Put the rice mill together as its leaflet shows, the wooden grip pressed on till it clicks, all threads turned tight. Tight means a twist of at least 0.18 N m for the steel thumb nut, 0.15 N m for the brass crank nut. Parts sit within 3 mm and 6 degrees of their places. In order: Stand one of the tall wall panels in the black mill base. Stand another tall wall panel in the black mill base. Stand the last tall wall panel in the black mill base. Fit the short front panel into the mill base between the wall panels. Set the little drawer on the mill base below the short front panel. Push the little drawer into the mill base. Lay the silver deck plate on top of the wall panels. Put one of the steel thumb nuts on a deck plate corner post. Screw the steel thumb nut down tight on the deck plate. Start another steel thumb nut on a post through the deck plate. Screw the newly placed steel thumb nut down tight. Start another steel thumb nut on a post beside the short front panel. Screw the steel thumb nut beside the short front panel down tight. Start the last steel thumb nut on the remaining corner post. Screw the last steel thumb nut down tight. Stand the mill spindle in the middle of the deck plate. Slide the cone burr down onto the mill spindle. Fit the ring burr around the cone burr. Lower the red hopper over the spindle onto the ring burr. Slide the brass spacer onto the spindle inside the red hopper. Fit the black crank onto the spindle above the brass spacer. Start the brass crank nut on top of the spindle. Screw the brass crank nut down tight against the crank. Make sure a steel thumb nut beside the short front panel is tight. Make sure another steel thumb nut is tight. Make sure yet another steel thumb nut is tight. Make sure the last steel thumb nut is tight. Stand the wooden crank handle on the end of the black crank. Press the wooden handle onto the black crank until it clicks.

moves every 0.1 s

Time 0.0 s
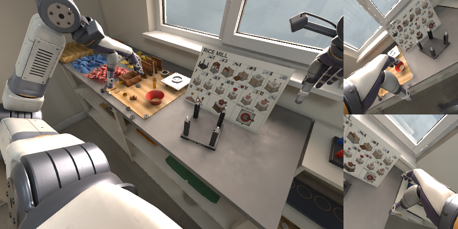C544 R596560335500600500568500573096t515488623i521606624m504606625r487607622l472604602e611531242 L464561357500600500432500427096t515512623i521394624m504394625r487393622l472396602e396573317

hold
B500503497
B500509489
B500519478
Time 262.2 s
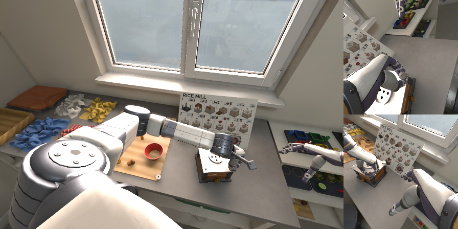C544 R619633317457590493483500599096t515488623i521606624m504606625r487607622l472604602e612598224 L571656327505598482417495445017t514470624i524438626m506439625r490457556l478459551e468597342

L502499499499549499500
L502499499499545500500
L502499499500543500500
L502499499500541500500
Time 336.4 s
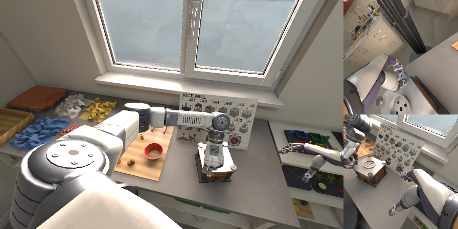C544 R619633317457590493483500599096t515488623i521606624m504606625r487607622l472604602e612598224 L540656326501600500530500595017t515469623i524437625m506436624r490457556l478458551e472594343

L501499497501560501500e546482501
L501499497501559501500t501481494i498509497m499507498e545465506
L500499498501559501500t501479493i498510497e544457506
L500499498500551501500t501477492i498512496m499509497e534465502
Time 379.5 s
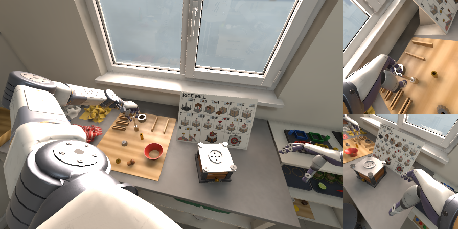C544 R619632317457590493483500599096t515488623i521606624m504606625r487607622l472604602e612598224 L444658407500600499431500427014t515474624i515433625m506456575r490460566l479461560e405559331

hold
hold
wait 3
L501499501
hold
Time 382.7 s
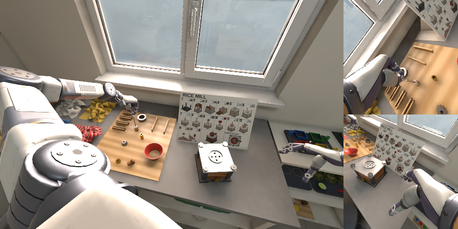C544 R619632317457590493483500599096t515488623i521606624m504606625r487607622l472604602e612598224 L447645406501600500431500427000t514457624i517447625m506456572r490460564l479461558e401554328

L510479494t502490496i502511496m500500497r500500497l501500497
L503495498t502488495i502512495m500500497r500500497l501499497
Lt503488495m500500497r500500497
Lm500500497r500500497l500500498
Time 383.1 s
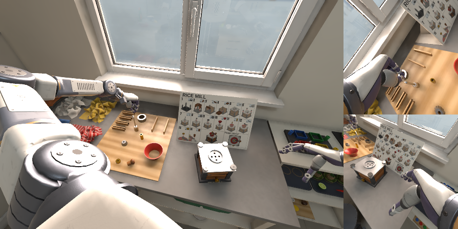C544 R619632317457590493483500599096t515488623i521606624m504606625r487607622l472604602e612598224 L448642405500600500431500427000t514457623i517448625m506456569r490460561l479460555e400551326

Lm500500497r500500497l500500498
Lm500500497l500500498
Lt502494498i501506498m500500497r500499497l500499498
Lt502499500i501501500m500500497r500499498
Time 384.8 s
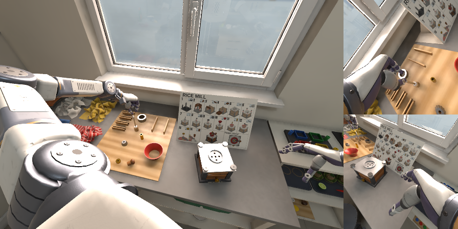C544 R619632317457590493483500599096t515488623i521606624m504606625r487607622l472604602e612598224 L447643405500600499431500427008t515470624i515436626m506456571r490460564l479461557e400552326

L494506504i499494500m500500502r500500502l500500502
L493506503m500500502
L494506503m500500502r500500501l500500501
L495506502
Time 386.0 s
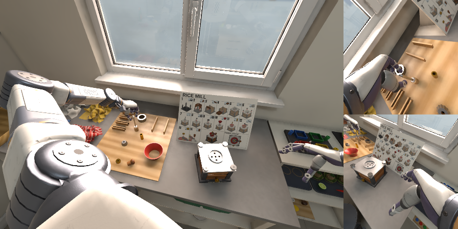C544 R619632317457590493483500599096t515488623i521606624m504606625r487607622l472604602e612598224 L444657407501600499431500427014t515474624i515432626m507457574r490460566l478461560e404558331

L500506499
L500502499
hold
hold
Lt500494500i500505500
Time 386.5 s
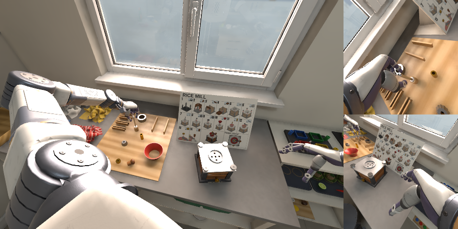C544 R619632317457590493483500599096t515488623i521606624m504606625r487607622l472604602e612598224 L443658407500600499431500427014t515474624i515432626m507457574r490460566l478461560e405559331

hold
Li501506500
Lt501495500i501506500
Lt500496500i500505500
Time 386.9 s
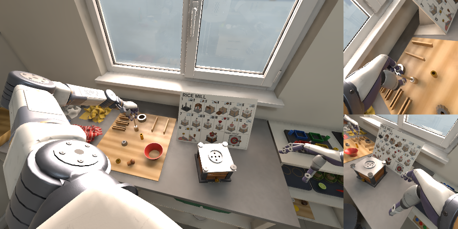C544 R619632317457590493483500599096t515488623i521606624m504606625r487607622l472604602e612598224 L443658407500600499431500427003t515467624i516440626m507457574r490460566l478461560e405559331

Lt500496500i500505500
Lt500495500i501506500
Lt500495500i501506500
Lt500498499i500503499
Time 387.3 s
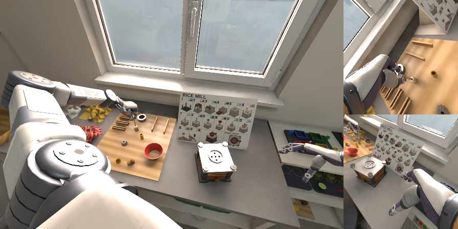C544 R619632317457590493483500599096t515488623i521606624m504606625r487607622l472604602e612598224 L443658407500600499431500427000t515464625i516444627m507457574r490460566l478461560e405559331

Lt501493497i501508496m500500499r500499499l500500499
Lt501488495i502512494m500500497r500500497l501500497
Lt501492497i501507496
L501500499t501496499i501504499m500500497r500500497l501499497
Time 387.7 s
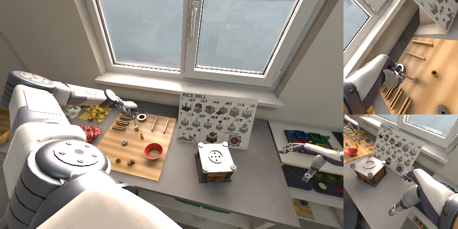C544 R619632317457590493483500599096t515488623i521606624m504606625r487607622l472604602e612598224 L443658407500600500432500427000t514458622i517449624m507456571r490460563l479461557e405559331

Lt502497500i501504499m500500497r500500497l501499497
Lt502495499i501506498m500500497r500500497
Lt503493498i501508497m500500497r500500497l500500498
Lt503492497i501510496m500500497r500499497l500500498
Lt503490496i502511495m500500497r500500498
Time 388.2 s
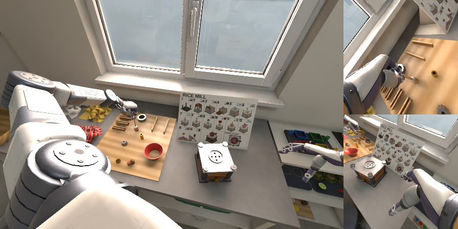C544 R619632317457590493483500599096t515488623i521606624m504606625r487607622l472604602e612598224 L443658407500600500432500427000t513458623i517449625m507456567r490460559l479460553e405559331

Lt503493497i501508496m500500499r500500499
Lt503501500i500499499m500500502r500500502l500500502
Lt503510502i499490501m500500507r500500506l500501505
Lt502512502i498488501
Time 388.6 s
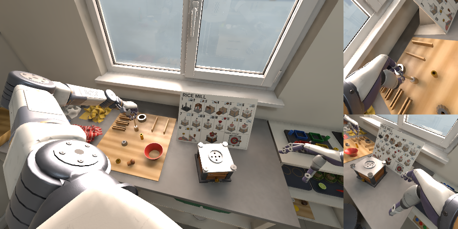C544 R619632317457590493483500599096t515488623i521606624m504606625r487607622l472604602e612598224 L444658407500600499431500427000t514463624i516443625m507457571r491460562l479461556e405559331

Lt502512501m500500505l500500504
Lt500506500r500500502l500500502
Lt500502500r500500502
Li500499500
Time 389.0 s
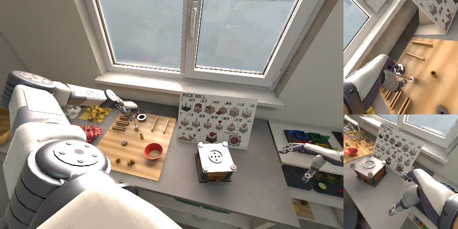C544 R619632317457590493483500599096t515488623i521606624m504606625r487607622l472604602e612598224 L444658407500600499431500427010t515472624i515436625m507456574r491460565l478461559e405559331

Lt500499500
hold
hold
hold
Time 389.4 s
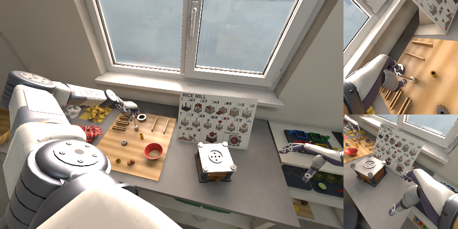C544 R619632317457590493483500599096t515488623i521606624m504606625r487607622l472604602e612598224 L444658407500600499431500427010t515471624i515436625m507456574r490460566l478461559e405559331

hold
hold
L501500500t500495500i500504500
hold
Li500504500
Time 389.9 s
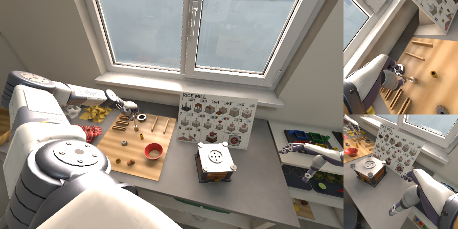C544 R619632317457590493483500599096t515488623i521606624m504606625r487607622l472604602e612598224 L444658407500600499431500427004t515467624i515439625m507456574r490460566l478461559e405559331

L501500500t500496500i501504500
Lt500496500i501504500
Lt500496500i501505500
Lt500499500i500503500
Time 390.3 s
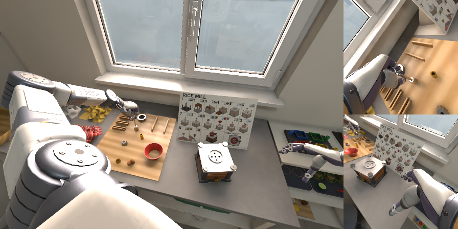C544 R619632317457590493483500599096t515488623i521606624m504606625r487607622l472604602e612598224 L444658407500600499431500427000t515464625i516443626m507456574r490460566l478461559e405559331

Lt500496499i500504499
Lt501494498i501505498m500500497r500500497l501499498
Lt501492498i501507498
Lm500500497r500500497l501500497
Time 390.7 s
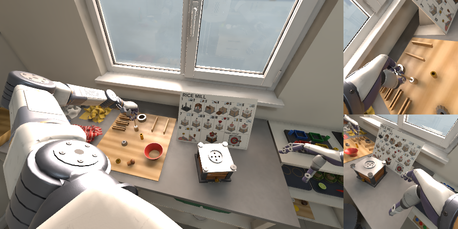C544 R619632317457590493483500599096t515488623i521606624m504606625r487607622l472604602e612598224 L444658407500600499431500427000t515463624i516443626m507456571r491460563l479460557e405559331

Li501507498m500500497r500500497l500500498
Lt500494498i501506498m500500497l500500498
L500498500t500495498i501504498m500500497r499499498l500499498
L500495500
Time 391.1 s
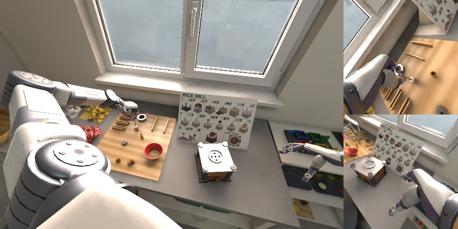C544 R619632317457590493483500599096t515488623i521606624m504606625r487607622l472604602e612598224 L444658407500600499431500427000t515463624i516444625m507456568r490460561l479460555e405559331

L500491500t501495499
L500490499r500499500
L500490500
L500490500
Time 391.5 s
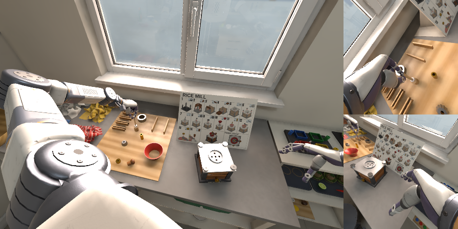C544 R619632317457590493483500599096t515488623i521606624m504606625r487607622l472604602e612598224 L444654407500600500431500427000t515461624i517445625m507456567r490459560l479460554e404557330

L501492500m500500501l500500501
hold
Li500502500
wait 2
L500502499t501498499
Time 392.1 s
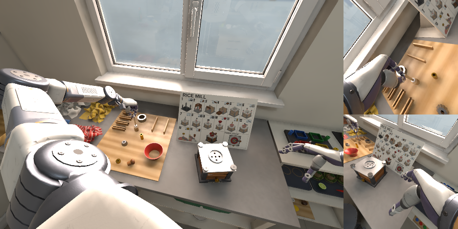C544 R619632317457590493483500599096t515488623i521606624m504606625r487607622l472604602e612598224 L444653407500600499431500427000t515460624i516446625m507456568r490459561l478459555e403556329

L500504499t500499500i500501500
L500506499t500501500i500499500
L500506499t500504500i500496500
L500507499t501506500i500494500
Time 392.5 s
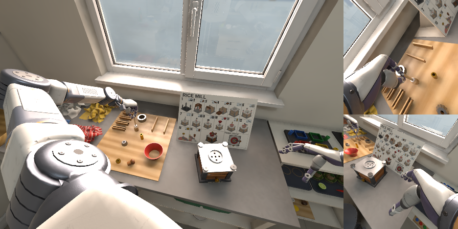C544 R619632317457590493483500599096t515488623i521606624m504606625r487607622l472604602e612598224 L444654406500600499431500427000t514462624i516444625m507456568r490459561l478459555e403557330

L500506499t501508500i499492500m500500502r500500502l500500502
L500506499r500501503
L500506499i499497500m500500502r500502503
L499506499m499500502r500501503l500500502
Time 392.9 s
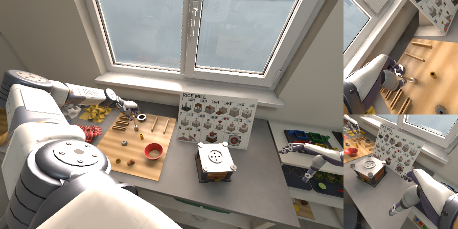C544 R619632317457590493483500599096t515488623i521606624m504606625r487607622l472604602e612598224 L444657406500600499431500427008t515469624i516437625m507456570r490460563l478460557e404558330

L499505500m499500502
Lm500500502
Lm500500502r500500501l501501501
L500501500m500500502
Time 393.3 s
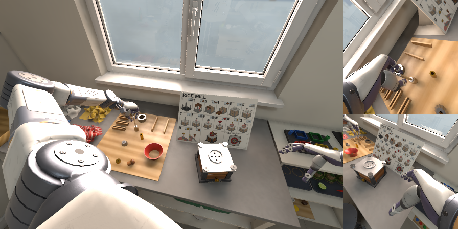C544 R619632317457590493483500599096t515488623i521606624m504606625r487607622l472604602e612598224 L444658406500600499431500427008t515470624i515437625m506456573r490460565l478460559e404558331

hold
Lm500500501
hold
hold
L500500500500503501500
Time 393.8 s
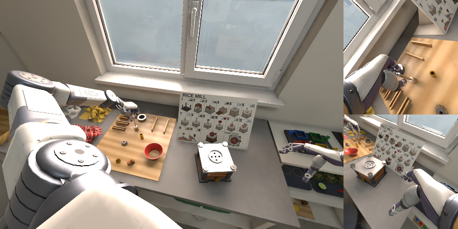C544 R619632317457590493483500599096t515488623i521606624m504606625r487607622l472604602e612598224 L444658406500600499431500427008t515470624i515437625m506457574r490460566l479461559e405559331

L500500500500506501500
L500499500501510500500
L501500500500513499500
L500500500500515499500
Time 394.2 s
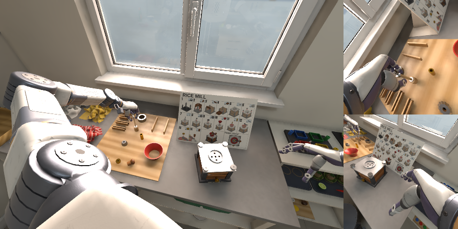C544 R619632317457590493483500599096t515488623i521606624m504606625r487607622l472604602e612598224 L444658406500600500422500438008t515470624i515437625m506457574r490460566l479461559e405559332

L500500500500516500500
L499500500500516500500
L501500500500516500500
L500500500500516500500
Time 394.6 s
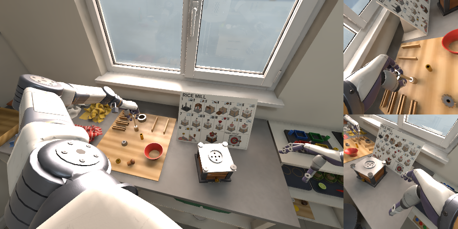C544 R619632317457590493483500599096t515488623i521606624m504606625r487607622l472604602e612598224 L444658406500600500410500455008t515470624i515437625m506457574r490460566l479461559e408562333

L500500500500516500500
L500500500500516500500
L500500500500515500500
L500500500500513500500
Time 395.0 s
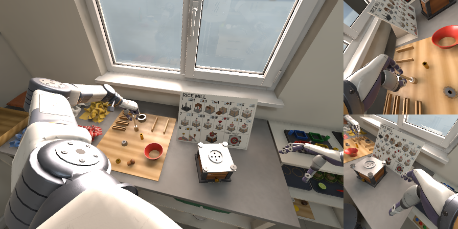C544 R619632317457590493483500599096t515488623i521606624m504606625r487607622l472604602e612598224 L444658406500600500403500475008t515470624i515437625m506457574r490460566l479461559e411566335

L500500500500511500500
L500500500500507500500
hold
L500500500
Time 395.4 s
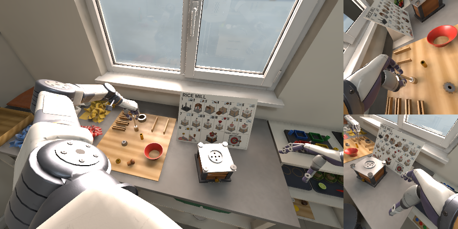C544 R619632317457590493483500599096t515488623i521606624m504606625r487607622l472604602e612598224 L444658406500600500401500483008t515470624i515437625m506457574r490460566l479461559e413568337

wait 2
Lt500496500i500503500
hold
L500500501i500504500
Lt500497500i500504500
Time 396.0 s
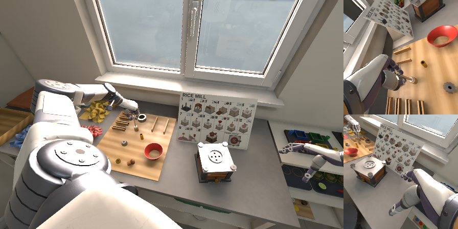C544 R619632317457590493483500599096t515488623i521606624m504606625r487607622l472604602e612598224 L444658406500600500401500483003t515466624i516440625m506457574r490460566l479461559e413568337

Lt500497500
Lt500497500i501504500
Lt500497500i501504500
Lt500501500i500501500
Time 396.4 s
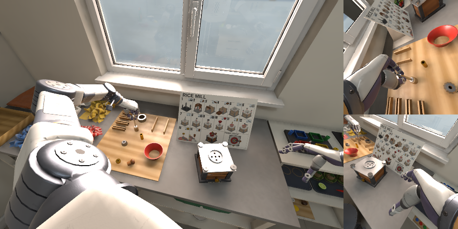C544 R619632317457590493483500599096t515488623i521606624m504606625r487607622l472604602e612598224 L444658406500600500401500483000t515464624i516443626m506457574r490460566l479461559e413568337

Lt500496499i500504499m500500499r500499499
Lt501492497i501507497m500500497r500500497l500500497
hold
Lt501491497i501507497m500500497r500500497l501500497
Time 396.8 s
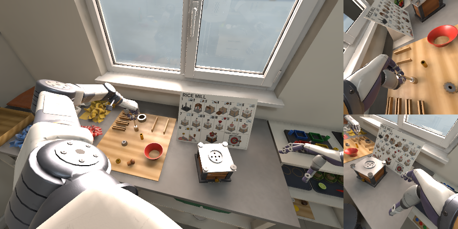C544 R619632317457590493483500599096t515488623i521606624m504606625r487607622l472604602e612598224 L444658406500600500401500483000t515463624i516444625m506456572r490460563l479460557e413568337

Lt501492498m500500497r500500497l501499498
Lm500500497r500500497l501499498
Lm500500497r500500497l500500498
Lm500500497r500500497l500500498
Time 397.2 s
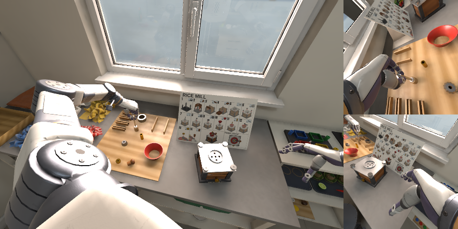C544 R619632317457590493483500599096t515488623i521606624m504606625r487607622l472604602e612598224 L444658406500600500401500483000t515463624i516444625m506456568r490460560l479460554e413568337

hold
Lm500500497r500499498l500499498
hold
hold
L500494500m500499498r499499499l500499499
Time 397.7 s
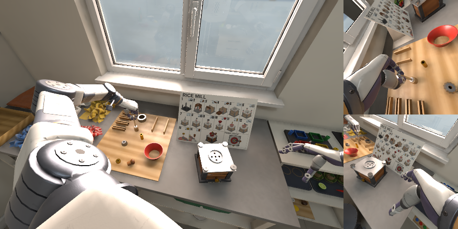C544 R619632317457590493483500599096t515488623i521606624m504606625r487607622l472604602e612598224 L444658406500600500401500483000t515463624i516444625m507456565r490459557l479459552e413568337

L500488500
L500484500
L500485499r500498499
L500490500
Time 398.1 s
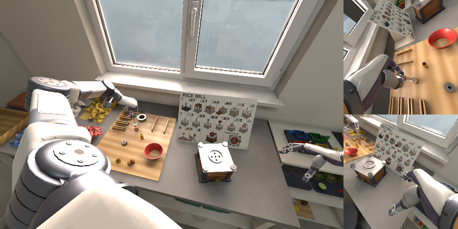C544 R619632317457590493483500599096t515488623i521606624m504606625r487607622l472604602e612598224 L444653406500600500401500483000t515463624i516444625m507455563r490458556l478458551e411565336

L500495500
L500499500
hold
hold
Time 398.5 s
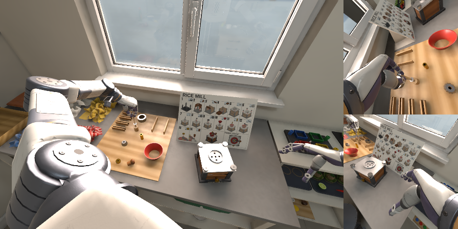C544 R619632317457590493483500599096t515488623i521606624m504606625r487607622l472604602e612598224 L444652406500600500401500483000t515463624i516444625m507455563r490457556l478458551e411564335

L500487500
L501473499
L507459496500499500500
L517456490500498500500
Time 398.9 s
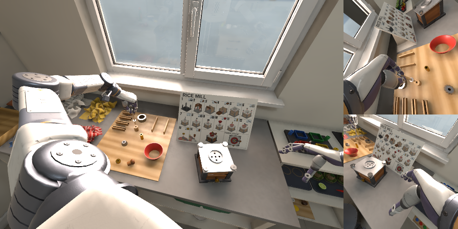C544 R619632317457590493483500599096t515488623i521606624m504606625r487607622l472604602e612598224 L445642405500600500402500482000t515463624i516444625m507455563r490457556l478458551e407560333

L532466481500495500500
L544479474500493500500
L552490470500491500500
L553492470500491500500
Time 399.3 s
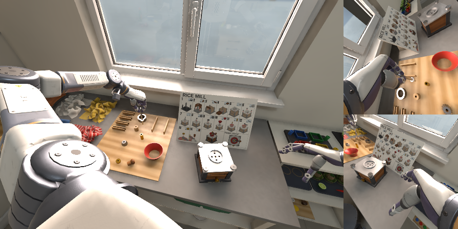C544 R619632317457590493483500599096t515488623i521606624m504606625r487607622l472604602e612598224 L462634396499600500404499473000t515463624i516444625m507455563r490457556l478458551e401553328

L553492470500491499500
L553492470499491499500
L552491470499491499500
L552492470500491500500
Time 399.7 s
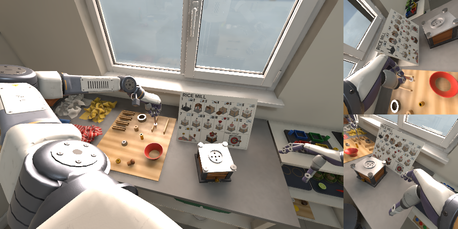C544 R619632317457590493483500599096t515488623i521606624m504606625r487607622l472604602e612598224 L482630384500600500407500462000t515463624i516444625m507455563r490457556l478458551e401552328

L553492469500491500500
L553492470500491500500
L553492470500490499500
L552492471500490500500
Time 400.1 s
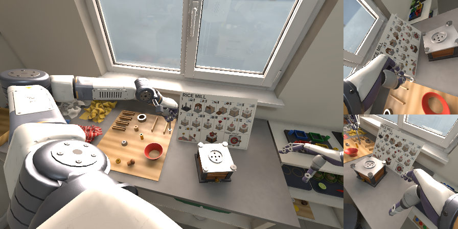C544 R619632317457590493483500599096t515488623i521606624m504606625r487607622l472604602e612598224 L502628372500600500413500452000t515463624i516444625m507455563r490457556l478458551e405557332

L551492471500491500500e527521521
L552491471500491500500e532521523
L553491470500491500500e538523524
L552492470500491500500e546524524
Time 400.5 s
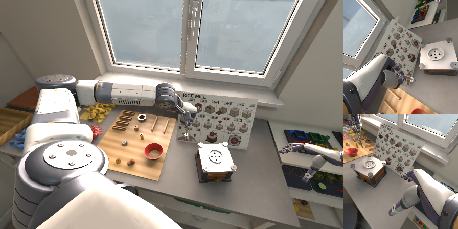C544 R619632317457590493483500599096t515488623i521606624m504606625r487607622l472604602e612598224 L522624361500600500419500442000t515463624i516444625m507455563r490457556l478458551e417565340

L552492470500491500500
L553492470500491500500
L553492470500491500500
L552494470500491500500
